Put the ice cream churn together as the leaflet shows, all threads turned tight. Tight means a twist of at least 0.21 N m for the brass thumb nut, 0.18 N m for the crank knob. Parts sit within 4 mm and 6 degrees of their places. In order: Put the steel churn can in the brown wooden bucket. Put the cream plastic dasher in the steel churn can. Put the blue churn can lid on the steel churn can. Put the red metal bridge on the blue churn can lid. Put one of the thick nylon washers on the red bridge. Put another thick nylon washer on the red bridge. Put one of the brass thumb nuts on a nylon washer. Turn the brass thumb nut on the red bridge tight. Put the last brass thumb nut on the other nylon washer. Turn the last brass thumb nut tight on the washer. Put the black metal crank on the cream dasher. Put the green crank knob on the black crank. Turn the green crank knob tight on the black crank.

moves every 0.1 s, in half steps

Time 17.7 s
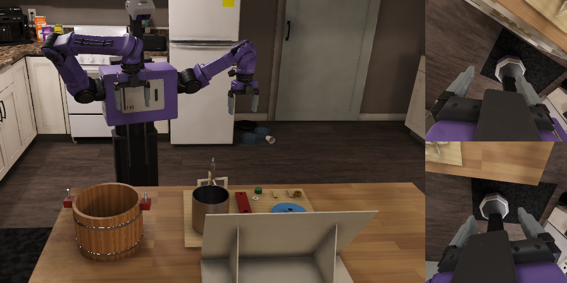C525 R431628596500600500407500462094e355584630 L534644635500600500407500462094e537601718

R500502500 L500502500
R500498500 L500498500
R500486500e502480504 L500486500e497478500
R500468500e502462504 L500468500e497460500
R499450502e502446504 L500450500e496444499
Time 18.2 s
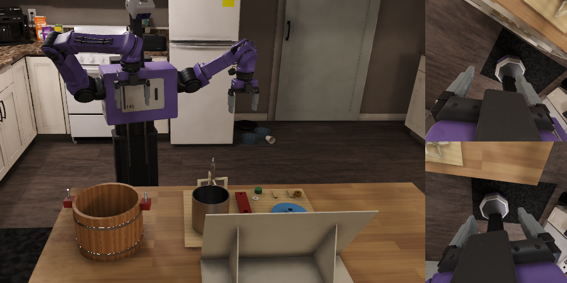C525 R431625595500600500407500462094e355582630 L534641635500600500407500462094e537599718

R499440502e505440507 L499440502e494438498
R499440502e505442507 L500440500e494438498
R500446500e505444504 L500446500e496442499
R500452500e503446502 L500450500e496444499
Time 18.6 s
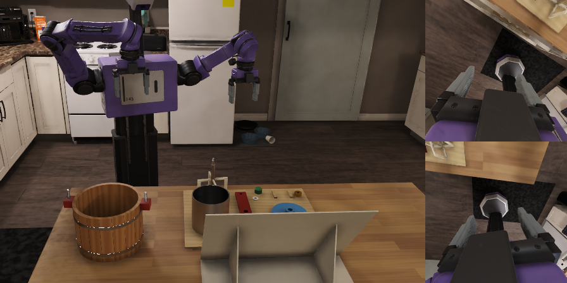C525 R430615596500600500407500462094e355573631 L534631635500600500407500462094e536589718

R501454498e503446502 L500454500e497444500
R500452500e503446502 L500452500e497444500
R502456501e502446501 L500456500e498446499
R500468503e500454500 L500468500e500456500
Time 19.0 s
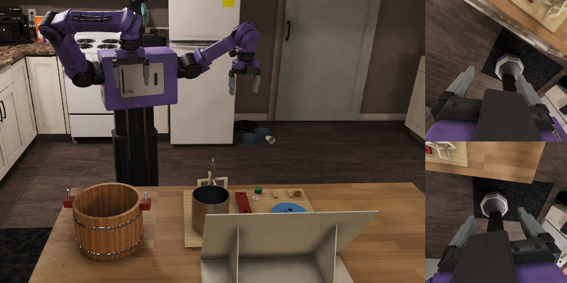C525 R431606595500600500407500462094e355564631 L534622635500600500407500462094e536581718

R500486500
hold
hold
hold
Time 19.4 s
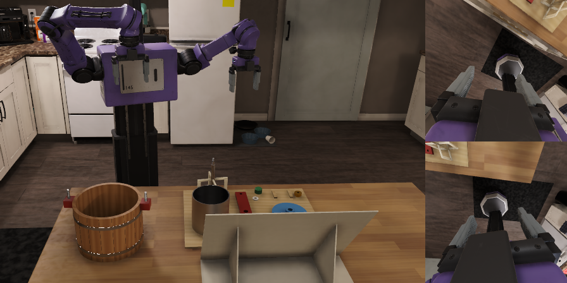C525 R431604595500600500407500462094e355561630 L534620635500600500407500462094e537578718

hold
hold
B500500502
B500500509
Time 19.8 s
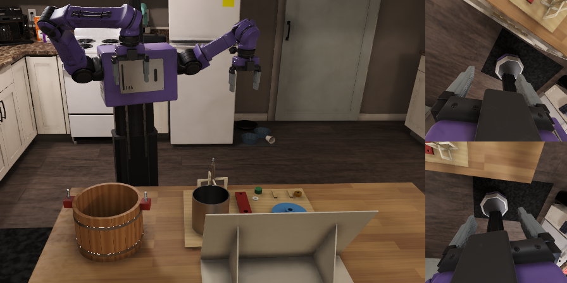C525 R431604596500600500408500462094e355561630 L534620635500600500408500462094e537578718

B500500521
R503502502 L503504502 B500500534
R505502504 B500500546
B500500555
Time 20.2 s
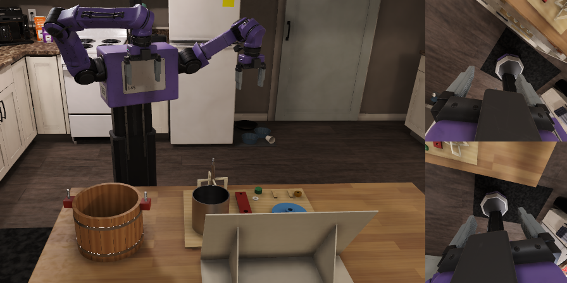C525 R443604598500600500412500453094e363561626 L542620648500600500412500452094e536578729

B500500564
R502502501 L500502503 B500500571
B500500576
B500500580
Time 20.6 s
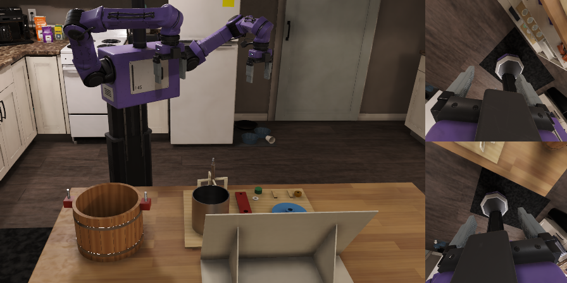C525 R467604607500600500423500436094e382561618 L553620677500600500424500435094e531578754

B500500582
R500502503 B500500582
B500500580
B500500577
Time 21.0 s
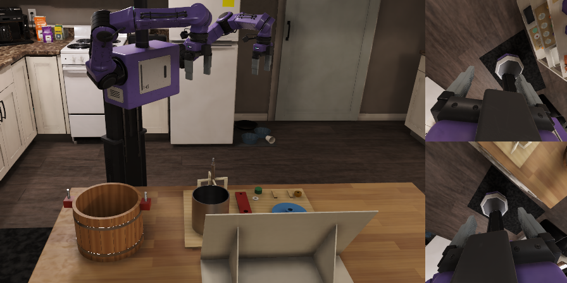C525 R491604623500600500441500420094e406561614 L559620711500600500441500419094e519578780

B500500571
B500500564
B500500555
R498502496 B500500545
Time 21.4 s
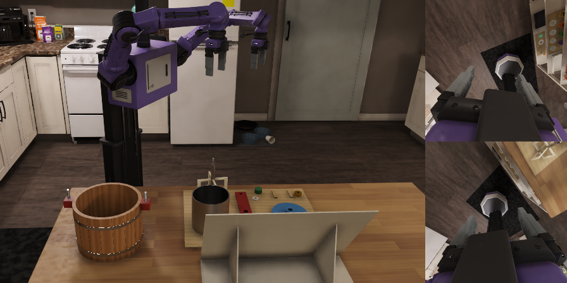C525 R506604639500600500456500410094e425561614 L557620737500600500456500410094e505578799

L500502497 B500500533
B500500522
R498504496 L499502494
R497504495 B504500502
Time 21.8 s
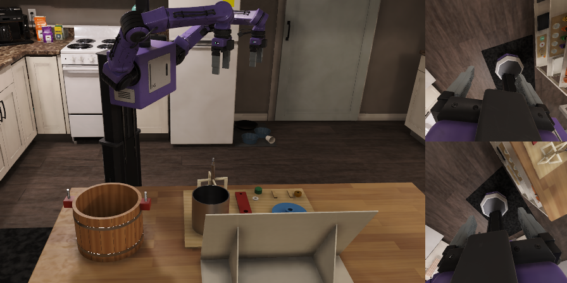C525 R510604644500600500461500408094e432561615 L556620745500600500461500408094e499578806

L499502494 B511500499
B521500500
B530500500
B538500500
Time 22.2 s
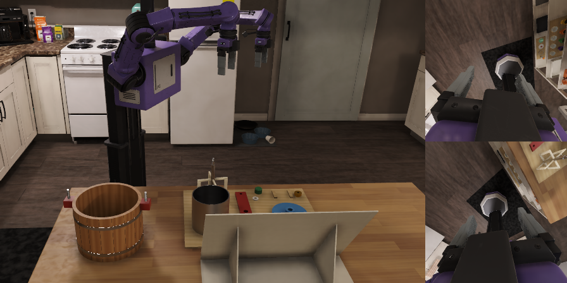C525 R518604640500600500461500408094e439561612 L564620741501600500461500408094e506578803

B546500500
B553500501
L501502498 B560500501
B565500501
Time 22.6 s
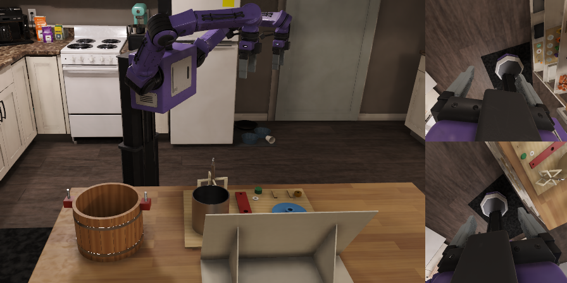C525 R539604631500600500461500408094e458561604 L585620732500600500461500408094e526578794

B569500501
B571500501
B573500501
B574500501
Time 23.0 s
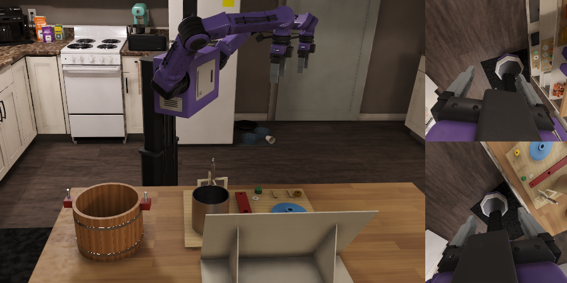C525 R567604620500600500461500408094e485561593 L613620721500600500461500408094e552578783

B573500501
B571500501
B569500500
B565500500
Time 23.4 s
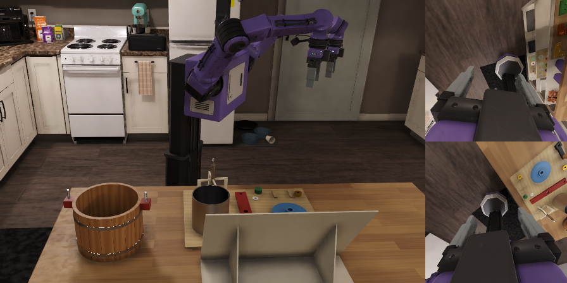C525 R599605612499600499461499408094e510561579 L644623713499600499461499408094e579577772

B559500500
B552500501
B544500501
R460496476 B537500501
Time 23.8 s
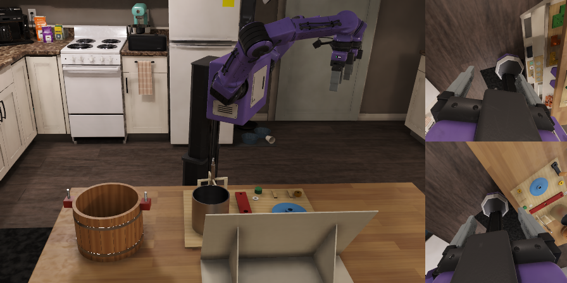C525 R614604599501600501461502408094e524562566 L658620700501600501461501408094e597574763

R484502498 B529500500
B521500500
B512500500
R512496558 B504500499
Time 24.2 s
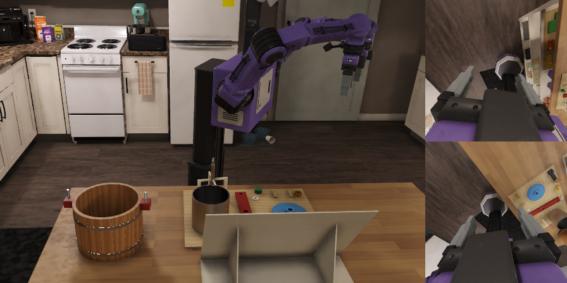C525 R622605596499600501461500408094e538559568 L667621697500600501461500408094e605578764

B500500490
R480496497 B499500478
R477504464 B500500464
L485494458 B500500453
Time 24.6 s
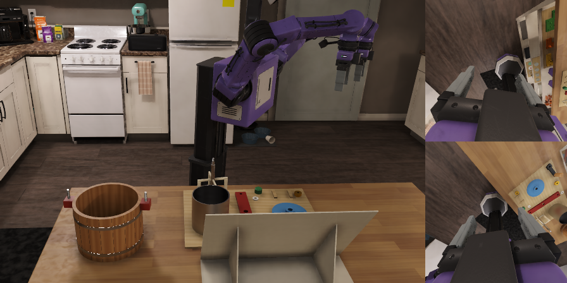C525 R616604595500600499455499411094e530560566 L668621692500600499455499411094e610577758

R489510463 B500500443
L493498487 B500500435
R493496515 L496498515 B500500429
B500500424
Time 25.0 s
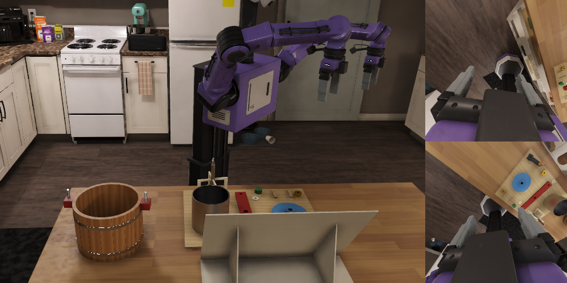C525 R597605573500600501439501421094e513560567 L667620658501600501439501421094e625578741

R508496529 B500500421
B500500418
L492498488 B500500416
B499499414
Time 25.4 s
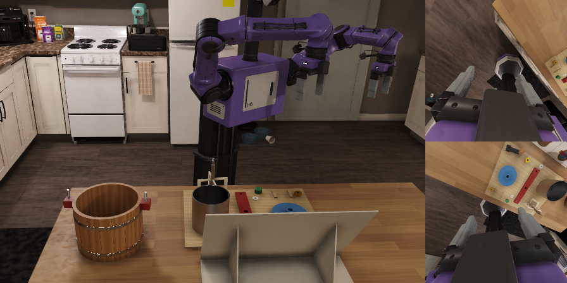C525 R580603564499600499423498437094e488560570 L668622631499600499422498437094e638576715

R463510473 B499499419
B500499427
R444508474 B500499434
R459506488503502500500 B500499443
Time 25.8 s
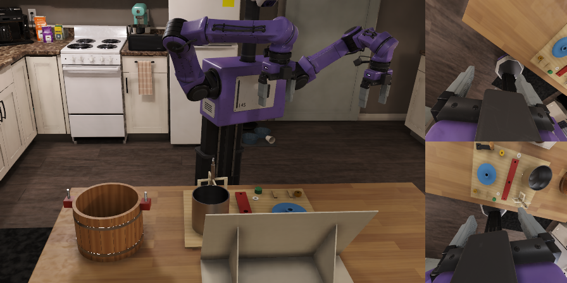C525 R548605553501600500411501454094e462562579 L647620601502600500411502454094e643573685

B500499453
R532502485 B501499465
R536512475 L537522479 B501499477
R512506479 B501499489
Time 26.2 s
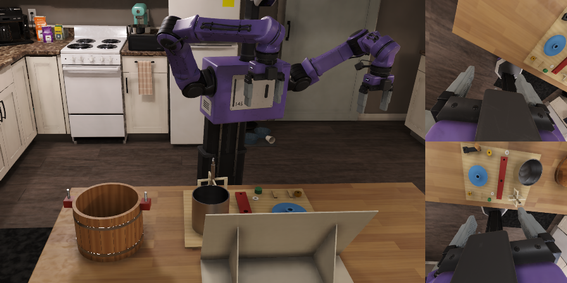C525 R542605549499600501407500463094e456563584 L646622587499600501407499463094e643573667

R485498496498500499500 L486490499
R477492510
hold
hold
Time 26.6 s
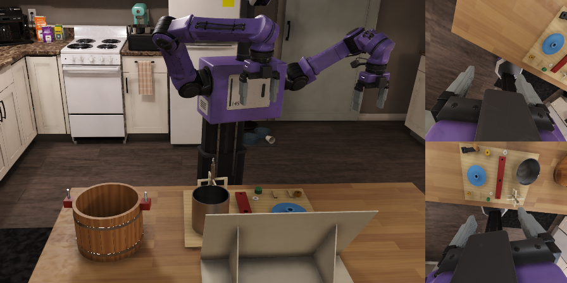C525 R539604550501600500407501463094e456563584 L642620589501600500407500463094e643573667

R509504492
hold
hold
hold
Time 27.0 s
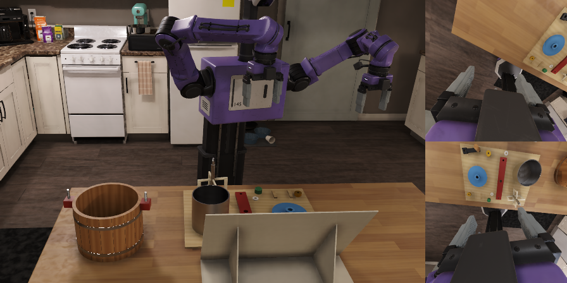C525 R540604549500600500407500463094e456563584 L644621588500600500407500463094e643573667

hold
hold
hold
hold
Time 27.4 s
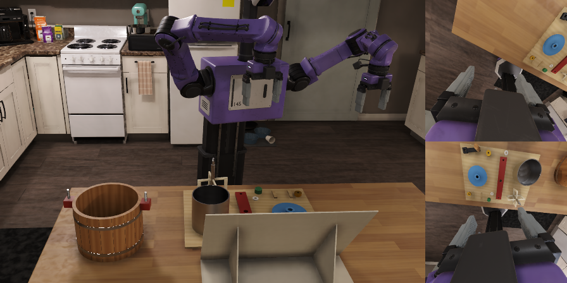C525 R541604550500600500407500463094e456563584 L644621588500600500407500463094e643573667

R494506501 L493502499 B500500500
R491510498
R492522491501502498500e560500486
R493538474503504500500e556516468
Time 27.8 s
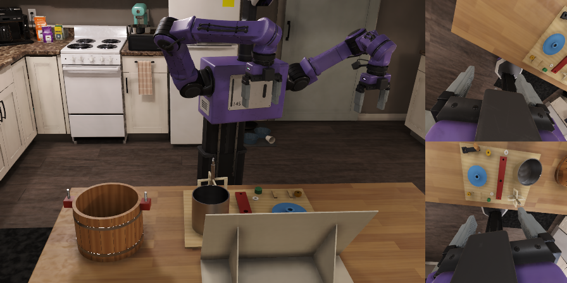C525 R540606550500600500407501463094e456563584 L643621589500600500407500463094e643573668

R490560458503506500500e553536450
R484580444503510500500e549554439
R477598433504514498500e542572431
R469610427502520497500e535586431
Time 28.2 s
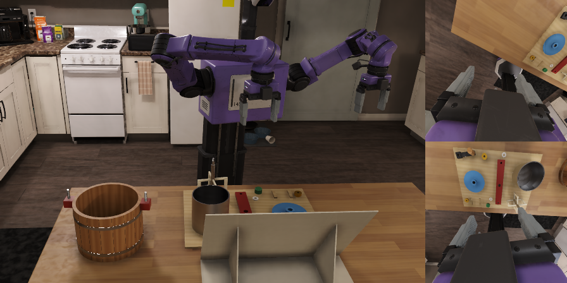C525 R539620541501600503405502469094e454574574 L643621589500600500407500463094e643573668

R461620423502524497500e528596436
R453628421500530497500e522602443
R443630424498532499500e517602452
R436626429497534500500e510596465
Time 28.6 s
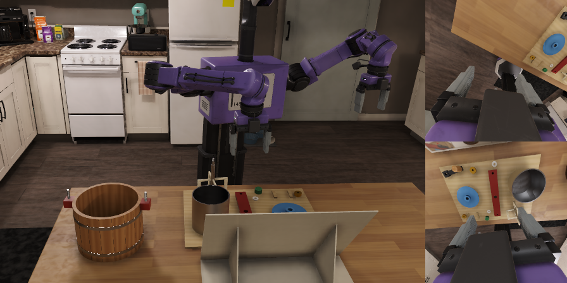C525 R531641528502600503401503486094e449594566 L643621589500600500407500463094e643573668

R433616439496532502500e510584475
R436600449495530503500e512570482
R444580461496524505500e520550485
R458556472498518503500e522528489
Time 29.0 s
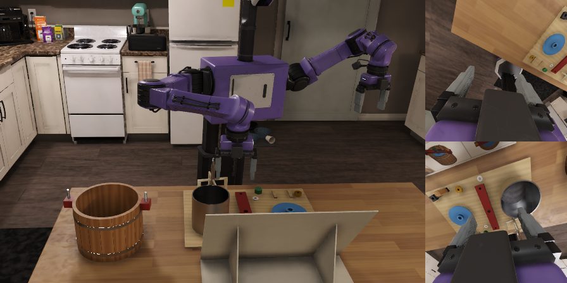C525 R521657520500600501400500503094e443609564 L643621589500600500407500463094e643573668

R474534484499510502500e531512486
Re537496486
hold
hold
